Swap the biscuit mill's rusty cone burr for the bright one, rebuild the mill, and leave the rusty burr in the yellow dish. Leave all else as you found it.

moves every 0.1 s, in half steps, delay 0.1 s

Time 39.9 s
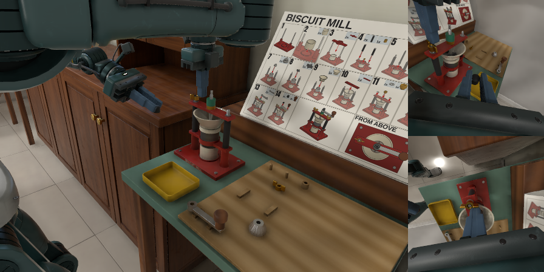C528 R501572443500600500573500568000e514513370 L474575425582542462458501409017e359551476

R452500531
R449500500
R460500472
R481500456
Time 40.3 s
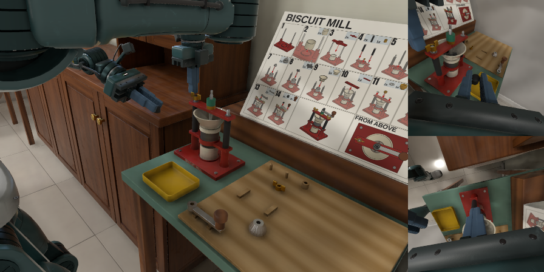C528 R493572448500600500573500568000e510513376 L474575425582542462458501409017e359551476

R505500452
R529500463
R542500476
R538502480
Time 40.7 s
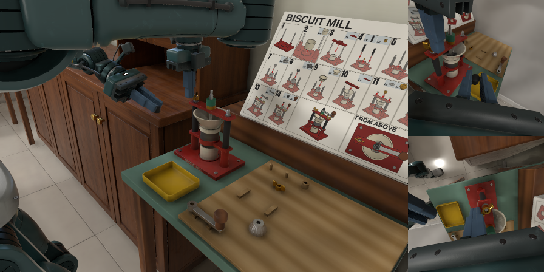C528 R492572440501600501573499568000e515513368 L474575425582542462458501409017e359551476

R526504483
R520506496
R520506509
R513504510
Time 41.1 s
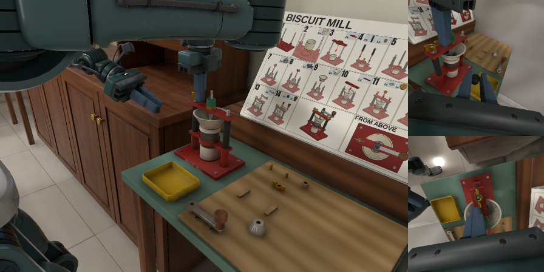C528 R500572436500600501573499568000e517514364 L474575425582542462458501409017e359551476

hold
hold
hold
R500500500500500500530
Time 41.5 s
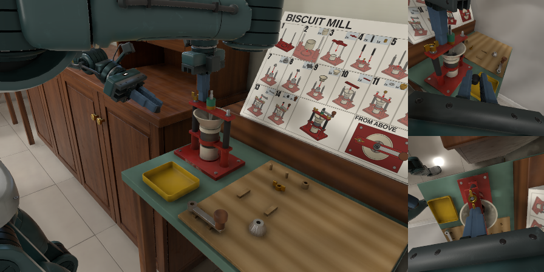C528 R501573437500600500573499568000e517514365 L474575425582542462458501409017e359551476

hold
hold
hold
hold
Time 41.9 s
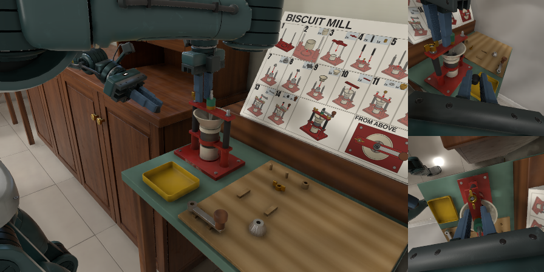C528 R501573437500600500573499568025e517514365 L474575425582542462458501409017e359551476

hold
R492502507
R483502518
R475504526
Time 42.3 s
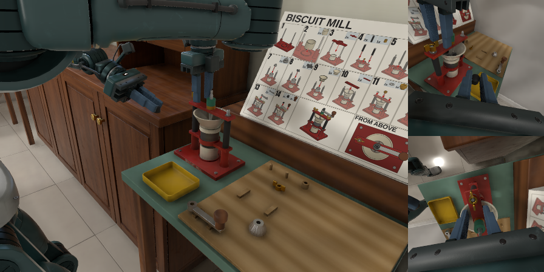C528 R501573438500600500573499568030e517514365 L474575425582542462458501409017e359551476

R474504527
R480504519
R491502509
hold
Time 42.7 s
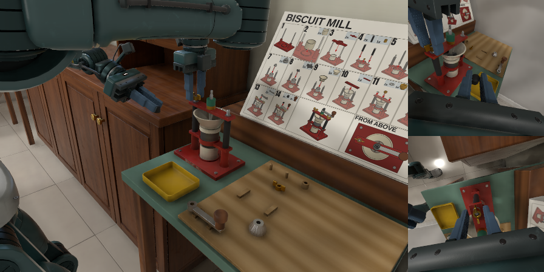C528 R495574443500600500573500568030e513514371 L474575425582542462458501409017e359551476

hold
R500500500500500500470
hold
hold
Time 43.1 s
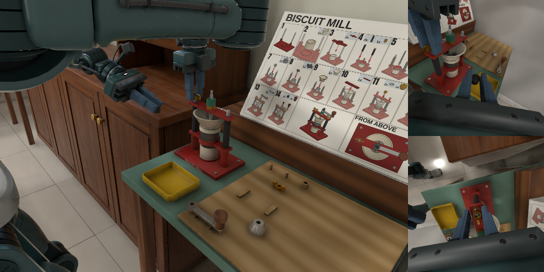C528 R495574443500600500573500568019e513515371 L474575425582542462458501409017e359551476

hold
hold
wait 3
R500480500
R502460501
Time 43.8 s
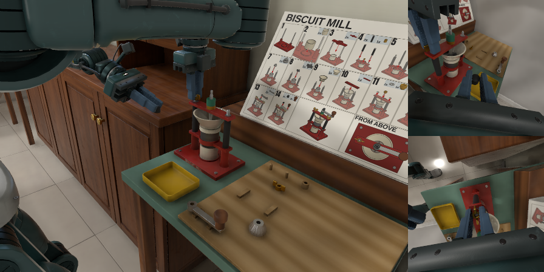C528 R496574444500600500573499568015e513515371 L474575425582542462458501409017e359551476

R516444499
R533444496
R560460486
R583480473
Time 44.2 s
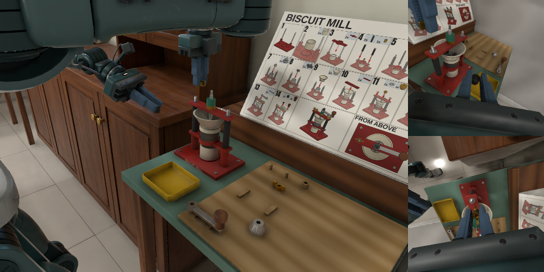C528 R499563443500600500573500568015e514510370 L473575425582542462458501409017e359551476

R591496452
R585502436
R577506426498500499500
R573508424e522498426
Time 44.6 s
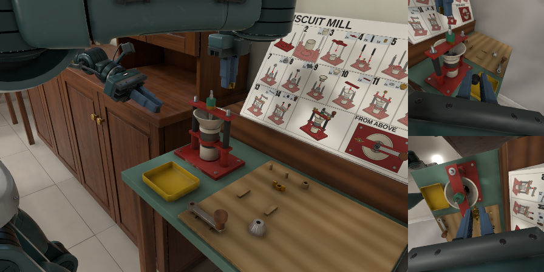C528 R519561432500600501573499568015e519509359 L474575425582542462458501409017e359551476

R571516421e519502427
R567526423e514508429
R557548430e509516438
R546568440
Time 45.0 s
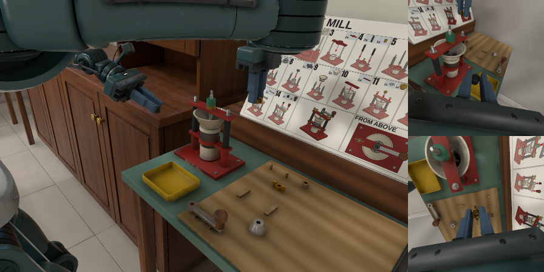C528 R534566415501600500573499568015e524510343 L474575425582542462458501409017e359551476

R530586459
R516598476
R508606488
R502606496500500500500
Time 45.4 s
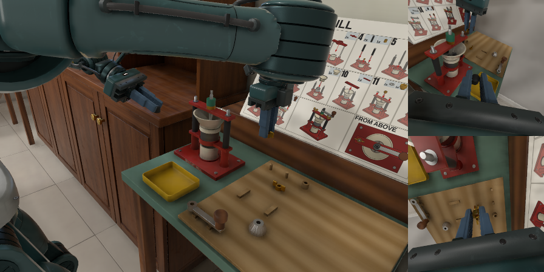C528 R540586407501600500573500568015e524516336 L474575425582542462458501409017e359551476

R498604499
R500594500
R500574500
R500550500
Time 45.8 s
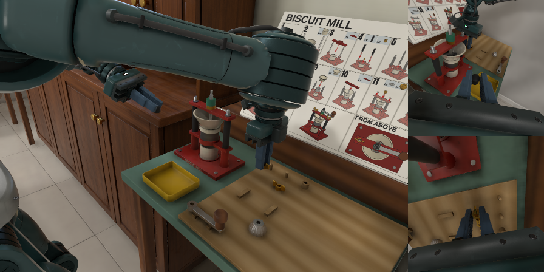C528 R540605407500600500573500568015e522526339 L474575425582542462458501409017e359551476

R500532500
R498524499
hold
R500504500
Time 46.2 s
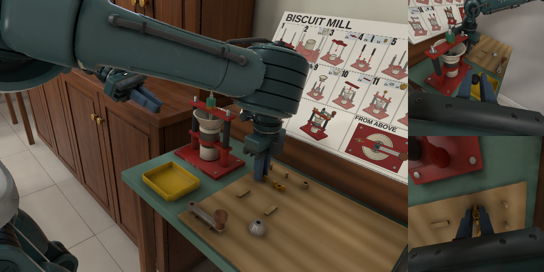C528 R540614407501600500574500568015e521530341 L474575425582542462458501409017e359551476

hold
hold
R500502500500500500515
hold
hold
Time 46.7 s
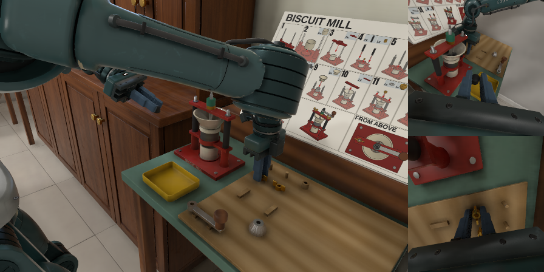C528 R540614407501600500573500568023e521531341 L474575425582542462458501409017e359551476

hold
R500488500
R500470500
R500446500
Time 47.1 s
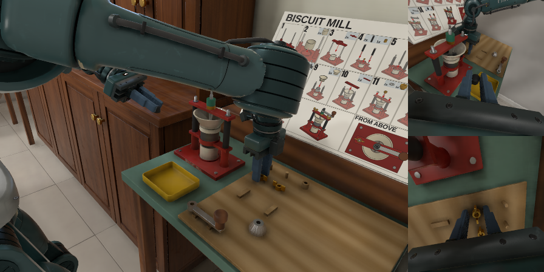C528 R540613407501600500573500568030e521530341 L474575425582542462458501409017e359551476

R498422504
R497406505500500500516
R495398506
R495396506499500502500e507450490
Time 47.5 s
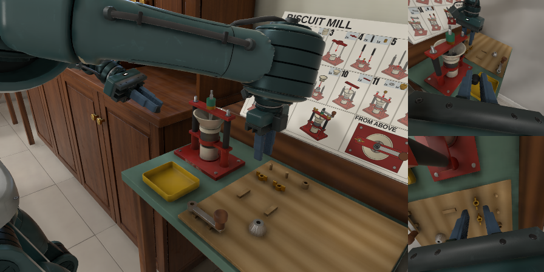C528 R540595408501600500573499568034e523523338 L474575425582542462458501409017e359551476

R492396507
R486400511
R475404519
R460414532
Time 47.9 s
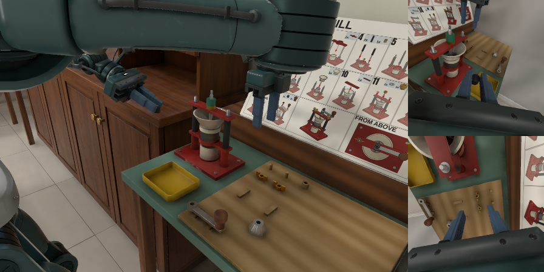C528 R537573410500600500573500568046e524514336 L474575425582542462458501409017e359551476

R444432544
R430454555
R421474560
R419490559
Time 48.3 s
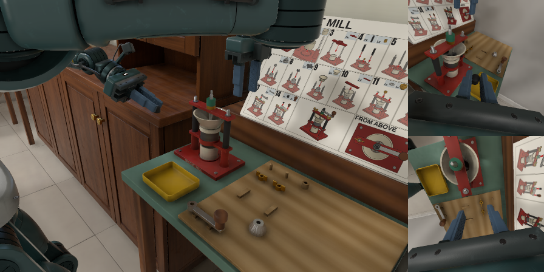C528 R524560420500600500573500568046e524508344 L474575425582542462458501409017e359551476

R420498557
R433502548502500501500e485496550
R453502533e488494534
R475502519
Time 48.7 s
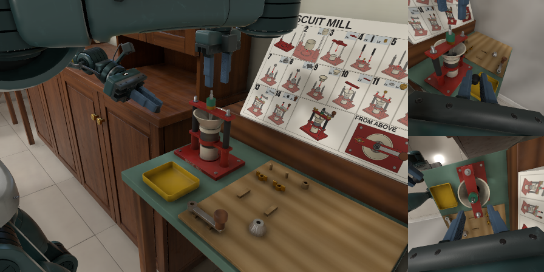C528 R508559431500600500573500568046e520507357 L474575425582542462458501409017e359550476

R490502506
hold
hold
R500500500
R500512500
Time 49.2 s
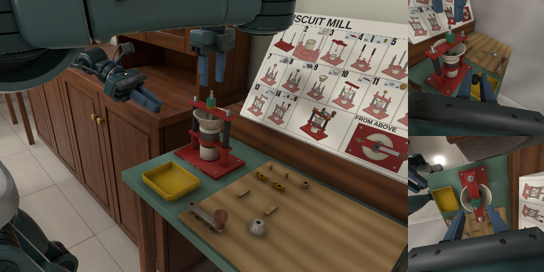C528 R506559432500600500573500568046e519507359 L474575425582542462458501409017e359551476

R500532500
R501554498
R501568498
R501568498
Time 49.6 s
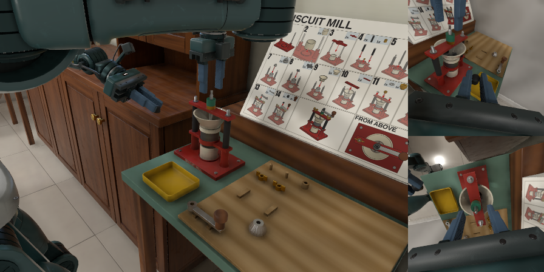C528 R506566432500600500573500568046e519510359 L474575425582542462458501409017e359551476

R501554498
R498532499
hold
hold
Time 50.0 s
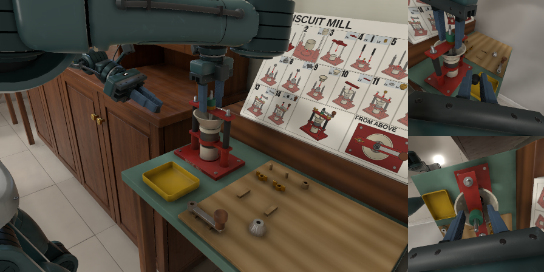C528 R506577432500600500573500568046e519515359 L474575425582542462458501409017e359551476

R500500500500500500460
R500500500500500500460
R500500500500500500460
R500500500500500500467
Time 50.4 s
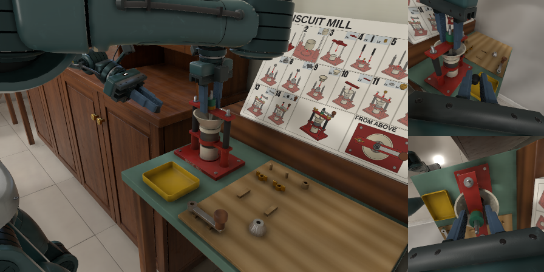C528 R506577432500600500573500568038e519515359 L474575425582542462458501409017e359551476

hold
hold
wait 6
R498490499
R498480499
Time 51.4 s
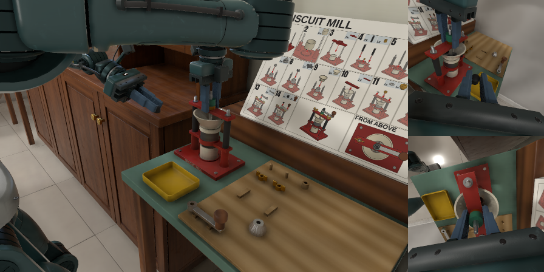C528 R506577432500600500573500568027e519515359 L474575425582542462458501409017e359551476

R498472499
R500470500
R500460500
R500450500
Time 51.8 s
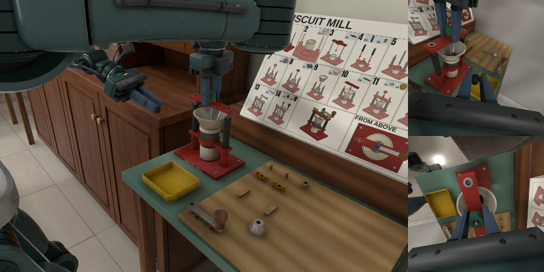C528 R506572432500600500573500568027e519513359 L474575425582542462458501409017e359551476

R501442498
R504442495
R510454483
R517474468
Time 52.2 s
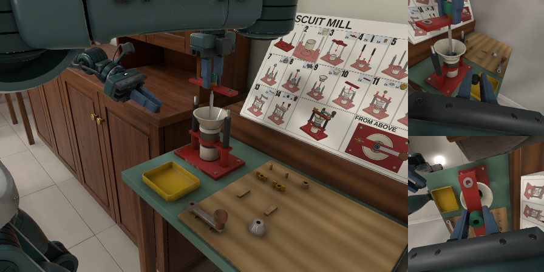C528 R506560431500600500573500568027e520508358 L474575425582542462458501409017e359551476

R529490447
R539500432
R546506418
R549508410
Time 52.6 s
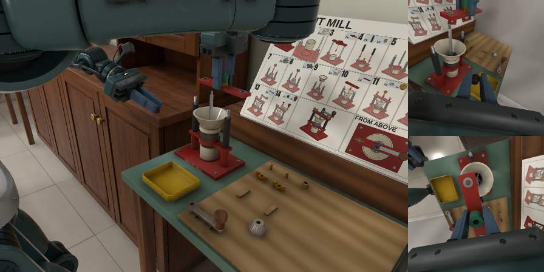C528 R513558418500600501573500569027e523507347 L474575425582542462458501409017e359551476

R551508407499502502500
R551508407e499500409
R550510408e494498415
R547514414
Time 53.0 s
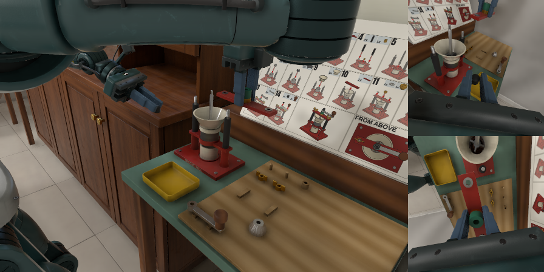C528 R523560401500600501574500568027e524508326 L474575425582542462458501409017e359551476

R539530428
R528548445
R516570466
R508588484498498499500
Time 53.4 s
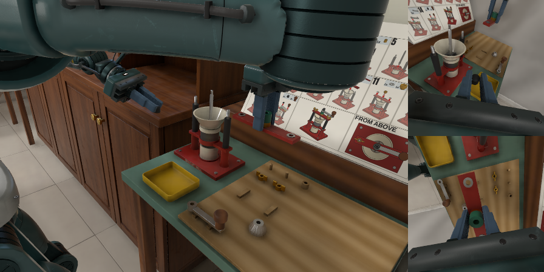C528 R532568384500600501574500568027e522510311 L474575425582542462458501409017e359550476

R503600495
R501604498
R500602500
R498598499e502526519
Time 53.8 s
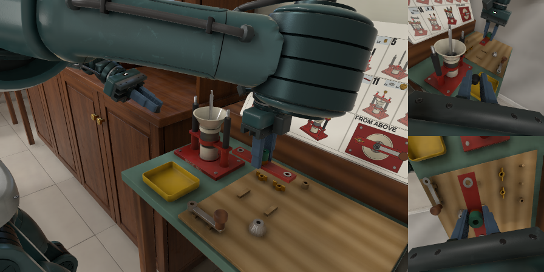C528 R533590383500600499573501568027e522517312 L474575425582542462458501409017e359550476

R498584499
R500566500
R498546499
R498534499
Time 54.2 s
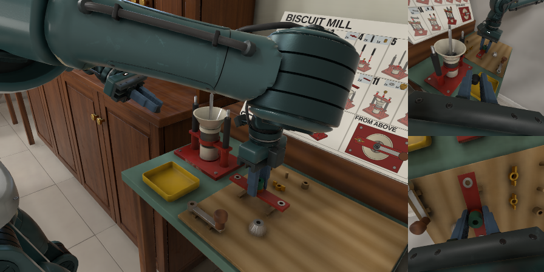C528 R533607383500600500573501568027e522522316 L474575425582542462458501409017e359551476

R500524500
R500518500
R500510500
hold
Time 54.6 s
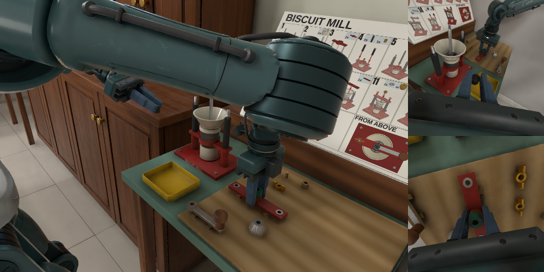C528 R533612383500600500573500568027e522525317 L474575425582542462458501409017e359551476

hold
R500502500500500500519
hold
hold
hold
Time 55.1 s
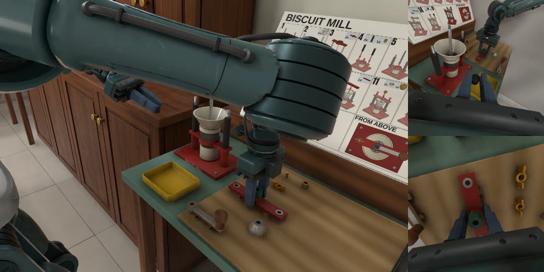C528 R533613383500600500573500568039e522525318 L474575425582542462458501409017e359551476

hold
hold
R500490500
R500470500
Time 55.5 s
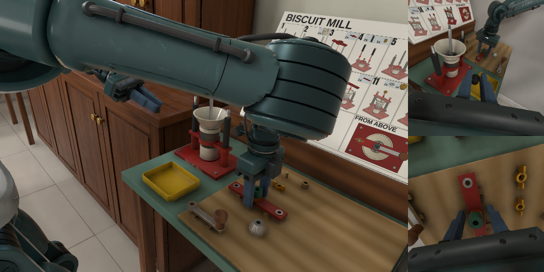C528 R533613383500600500573500568046e522525318 L474575425582542462458501409017e359551476

R499444502
R498418508
R496404518500500500482
R491402533
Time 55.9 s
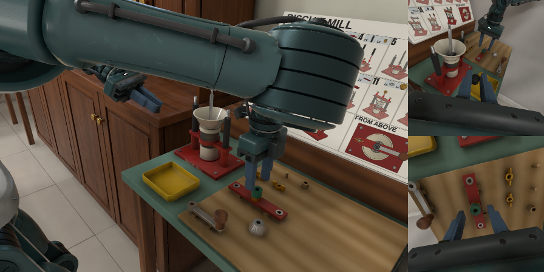C528 R533601384500600500573500568046e522521315 L474575425582542462458501409017e359551476

R487404542
R485404550e510464536
R481408555e509468542
R476414560e508470548
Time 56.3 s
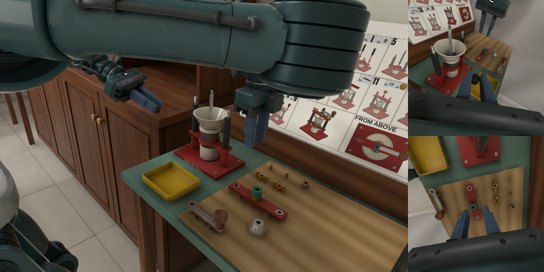C528 R530577393500600500573500568028e523514319 L474575425582542462458501409017e359551476

R469424565 Le501494503
R462436575
R454454584
R446472587
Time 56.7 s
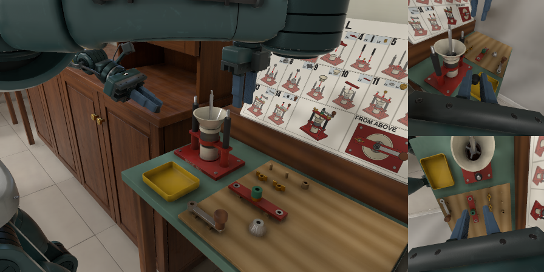C528 R522562408500600500573500568028e525508332 L474575425582542462458501409017e359550476

R444486586
R443496584503500499500
R452500570
R465502550
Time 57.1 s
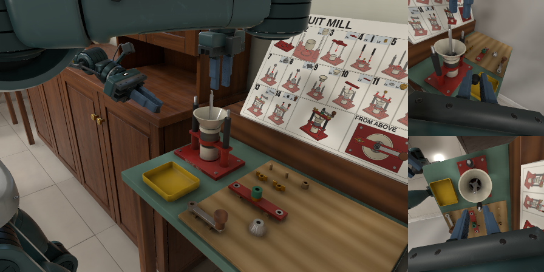C528 R510559427500600500573500568028e522507351 L474575425582542462458501409017e359550476

R481502526
R493502510
hold
hold
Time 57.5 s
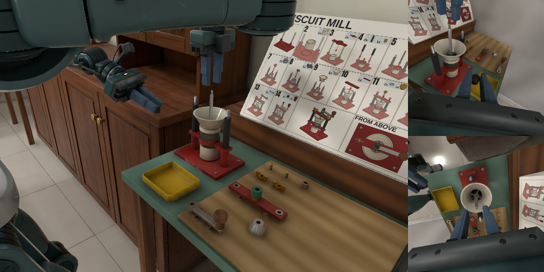C528 R506559432500600500573500568028e520507359 L474575425582542462458501409017e359550476

R500518500
R500538500
R501554498
R501560498
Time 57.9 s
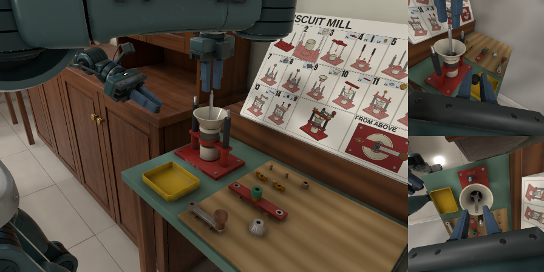C528 R506565432500600500573500568028e520509359 L474575425582542462458501409017e359550476

R500554500
R500538500
R500518500
hold
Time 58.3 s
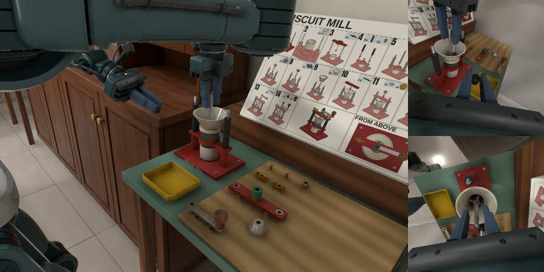C528 R506575432500600500573500568028e519514359 L474575425582542462458501409017e359550476

hold
R500500500500500500472
hold
hold
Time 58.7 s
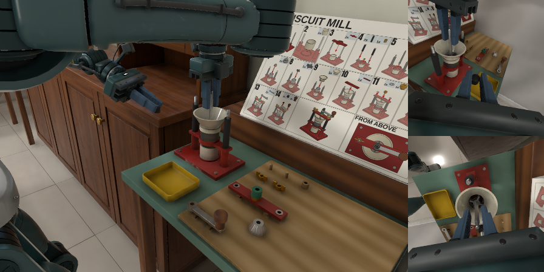C528 R506575432500600500573500568017e519514359 L474575425582542462458501409017e359550476

hold
hold
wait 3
R500482500
R500462500
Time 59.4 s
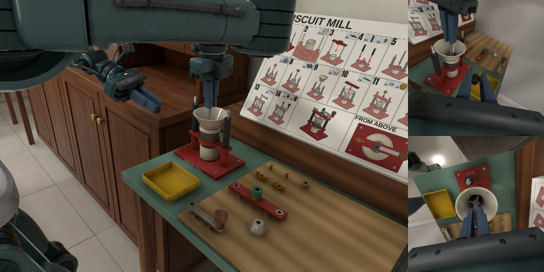C528 R506575432500600500573500568007e519514359 L474575425582542462458501409017e359550476

R500442500
R500426500
R502408501
R503400499
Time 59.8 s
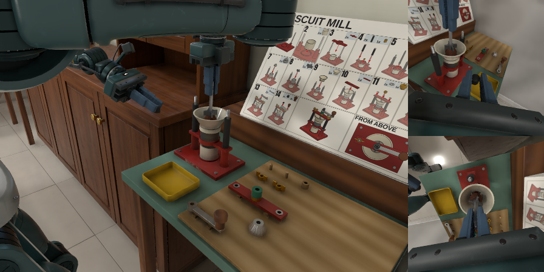C528 R506564432500600500573500568007e520509358 L474575425582542462458501409017e359550476

R512414493500502500500
R528436482500504500500
R554466466500504500500
R575490449498506499500
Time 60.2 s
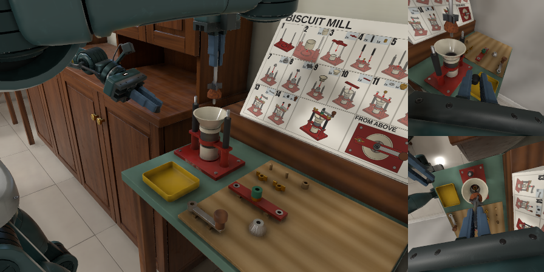C528 R509546430500600501574500568007e520501357 L473575425582542462458501409017e359550476

R587504442498508499500
R590510441500508500500
R588520440500508500500e510508445
R584532440498508499500e507510448
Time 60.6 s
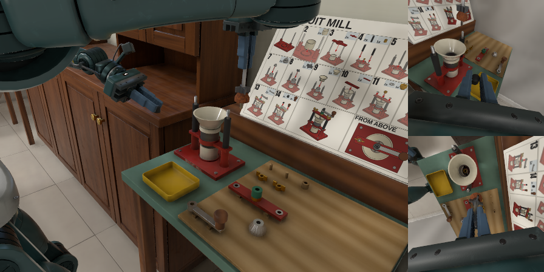C528 R527546418500600500577500564007e523502345 L474575425582542462458501409017e359550476

R577548444498508499500e505520456
R570562449500508500500e504526460
R562574454500508500500e502526468
R556580456500508500500
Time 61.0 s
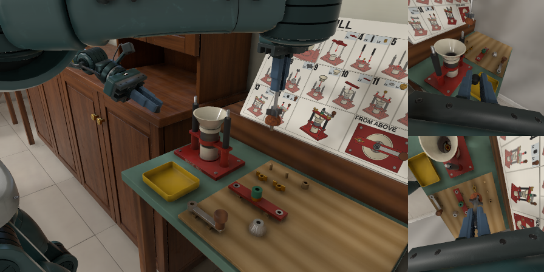C528 R544556406500600500581500559007e524506335 L474575425582542462458501409017e359550476

R550580459500506500500
R547574462498506499500
R535558472498506499500
R522536482
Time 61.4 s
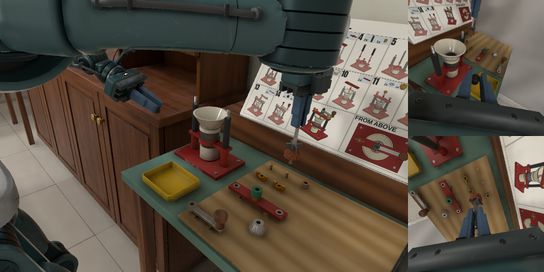C528 R556573397500600500584500554007e525513331 L474575425582542462458501409017e359550476

R511514492
hold
hold
hold
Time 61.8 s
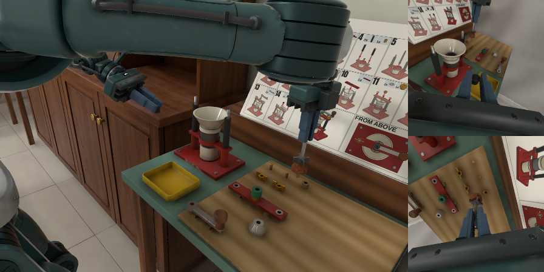C528 R559579395500600500585500553007e524515330 L474575425582542462458501409017e359550476

hold
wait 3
R512502508
R524508514
R534516518
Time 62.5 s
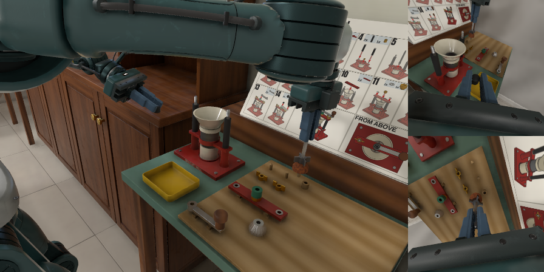C528 R560579396500600500585500553007e524515331 L474575425582542462458501409017e359550476

R536520517501500498500
R524522511
R509524504
R502520501
